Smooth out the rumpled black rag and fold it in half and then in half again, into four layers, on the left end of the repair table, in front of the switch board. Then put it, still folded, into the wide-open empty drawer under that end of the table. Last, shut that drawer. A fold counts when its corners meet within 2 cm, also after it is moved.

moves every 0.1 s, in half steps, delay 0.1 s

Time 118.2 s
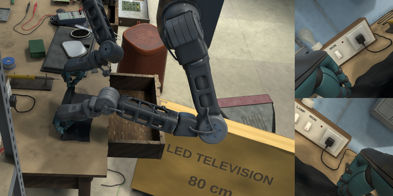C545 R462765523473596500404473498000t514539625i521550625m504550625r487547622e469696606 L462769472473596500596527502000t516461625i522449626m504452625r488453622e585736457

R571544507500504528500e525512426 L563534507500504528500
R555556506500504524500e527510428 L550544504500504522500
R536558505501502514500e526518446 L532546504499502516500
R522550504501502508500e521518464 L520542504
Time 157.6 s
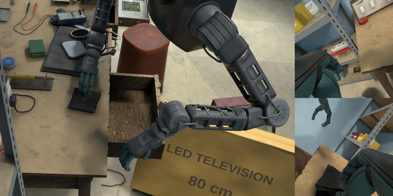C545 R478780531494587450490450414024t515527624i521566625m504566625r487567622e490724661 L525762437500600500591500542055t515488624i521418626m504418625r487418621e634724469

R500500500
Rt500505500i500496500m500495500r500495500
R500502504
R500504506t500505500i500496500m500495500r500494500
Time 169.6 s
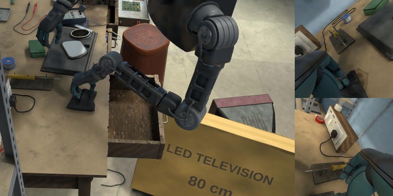C545 R436752567500600500434500425028t515525624i521568625m504568626r487569622e472681672 L471784531499600500600501497025t514482624i521442626m504441626r487442622e574752485

Li500508499m500506500r500505500
Li500507499m500506500r500505500
Li500506499m500506500r500505500
Lm500506500r500505500
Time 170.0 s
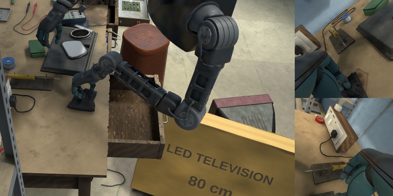C545 R436752567500600500434500425028t515525624i521568625m504568626r487569622e472681672 L471784531500600500600500497017t514481624i521450626m504448626r487448622e573752485

Lt501488499i500504499m500501499
Lt502480497i499506498m500503498
Lt502475495i499509496m501504497
L504500498t502480495m501506498
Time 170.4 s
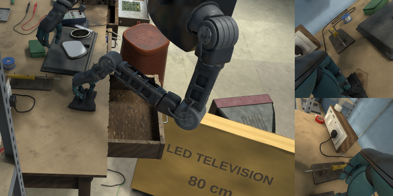C545 R436752567500600500434500425028t515525624i521568625m504568626r487569622e472681672 L471784531500600500600500497007t514475624i521454624m504452625r487452622e573752485

L504484498t503481495
L504464498t503481495
L504448500m500505498
L504442502t503481495
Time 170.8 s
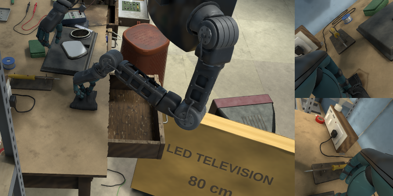C545 R436752567500600500434500425028t515525624i521568625m504568626r487569622e472681672 L472781531500600500600500497003t514472624i522455624m505454625r487453622e573752485

L508440501e483498491
L512444501m500505497e476494474
R500500500 L512452499t503480494e478492472
L510466499e485494485
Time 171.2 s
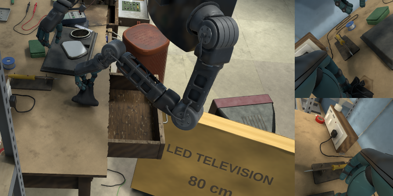C545 R436752567500600500434500425028t515525624i521568625m504568626r487569622e472681672 L473770532500600500600500497002t514472624i522455624m505453625r487453622e570751483

hold
L502496502
hold
hold
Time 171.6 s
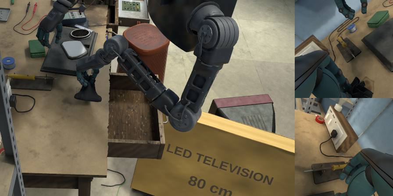C545 R436752567500600500434500425028t515525624i521568625m504568626r487569622e472681672 L475765532500600500600500497002t514472624i522455624m504454625r487453622e568751481

hold
hold
hold
hold
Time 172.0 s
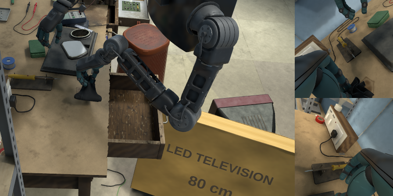C545 R436752567500600500434500425028t515525624i521568625m504568626r487569622e472681672 L475765531500600500600500497002t514472624i522455624m504454625r487453622e568751481

hold
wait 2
L526502500500498500500
L554504500
L588506501500496500500
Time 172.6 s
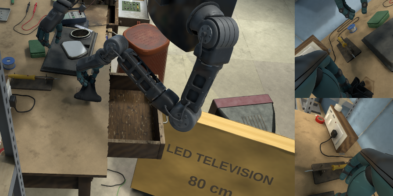C545 R436752567500600500434500425028t515525624i521568625m504568626r487569622e472681672 L476765531500600500600500497002t514472624i522455624m504454625r487453622e569751481

L606508502500494500500
L614508501500494500500
L616508501500494500500
L614512499500494500500e600472468
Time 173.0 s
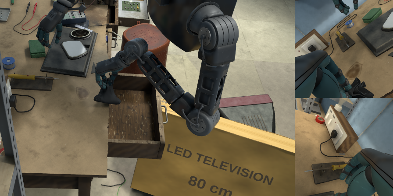C545 R436752567500600500434500425028t515525624i521568625m504568626r487569622e472681672 L496767532500600500600500501002t513472624i522455624m504454625r487453622e587750477

L612522500500492498500e598464465
L594550499
L574576500
L550600500
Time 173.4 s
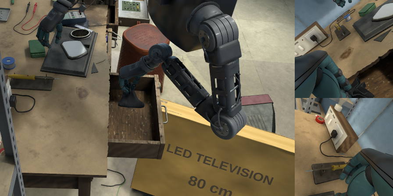C545 R436752567500600500434500425028t515525624i521568625m504568626r487569622e472680672 L518771531500600500600500506002t513472624i522455624m504454625r487453622e607743470

L530610500
L514614501e506494494
L502610504e494504502
L493596509e485514515
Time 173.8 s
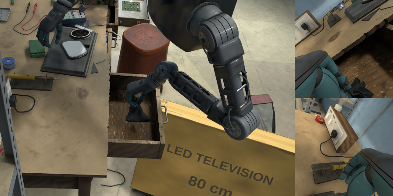C545 R436752567500600500434500425028t515525624i521568625m504568626r487569622e472681672 L525793532500600500600500505002t513472624i522455624m504454625r487453622e614739467

L487578515e484518523
L487556515
L491538511
L494528506
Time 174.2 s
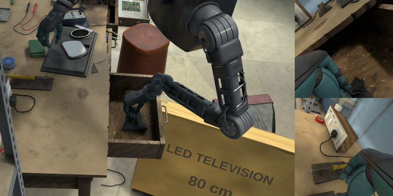C545 R436752567500600500434500425028t515525624i521568625m504568626r487569622e472681672 L523810534500600500600500505002t513472624i522455624m504454625r487453622e611742471

L494524504
L496516502
Lt503480495
hold
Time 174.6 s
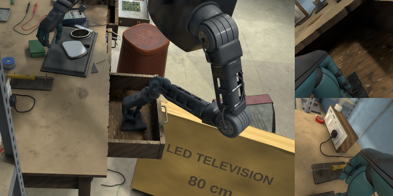C545 R436752567500600500434500425028t515525624i521568625m504568626r487569622e472681672 L522815535500600500600500505002t513472624i522455624m504454625r487453622e609743473

hold
L500504500
L500508500
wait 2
Li498507497m500504498
Lt503489497i499497501m499495501r499492501
Lt502505499i501477504m499479502r498476502
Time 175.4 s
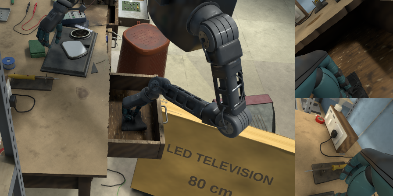C545 R436752567500600500434500425028t515525624i521568625m504568626r487569622e472681672 L522815535500600500600500505002t513472625i521455624m504454625r487453622e609743473

Lt502516500i500466502m500470501r498469502
Lt502520500i500465499m501467500r500474499
Li499468496m501475498r502487498
Lt500507500i499476495m501484498r502493498
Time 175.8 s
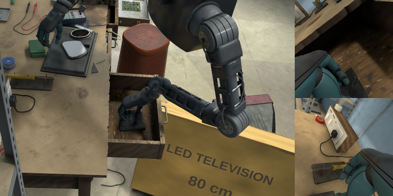C545 R436752567500600500434500425028t515525624i521568625m504568626r487569622e472681672 L522815536500600500600500505038t515483624i521433626m504427626r485424624e609743473

Lt500506500i499485497m500489499
Lt499508500i500489498m500492500
Lt499509500i501493500
Lt499508500i501498501m500497501
